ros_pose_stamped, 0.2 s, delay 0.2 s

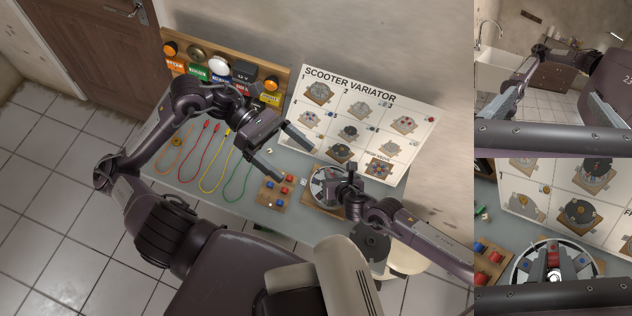R 516 0 76, 57 42 -71, 60 -80 0, 17. L 333 98 438, -21 -98 -7, -93 18 31, 110. Base. Camera 28 48 1093, 35 22 -91, 50 -86 -1
right_pose: {position: {x: 0.5159, y: -0.0002, z: 0.0763}, orientation: {x: -0.877, y: -0.291, z: -0.363, w: 0.119}}
right_gripper: {position: 0.0170}
left_pose: {position: {x: 0.3335, y: 0.0984, z: 0.4376}, orientation: {x: 0.544, y: -0.489, z: 0.340, w: 0.591}}
left_gripper: {position: 0.1100}
base: {forward: 0.0000, left: 0.0000, turn_left: 0.000}

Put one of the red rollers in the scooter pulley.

right_pose: {position: {x: 0.5156, y: 0.0003, z: 0.0625}, orientation: {x: -0.877, y: -0.292, z: -0.363, w: 0.119}}
right_gripper: {position: 0.0270}
left_pose: {position: {x: 0.3333, y: 0.0985, z: 0.4377}, orientation: {x: 0.544, y: -0.489, z: 0.340, w: 0.590}}
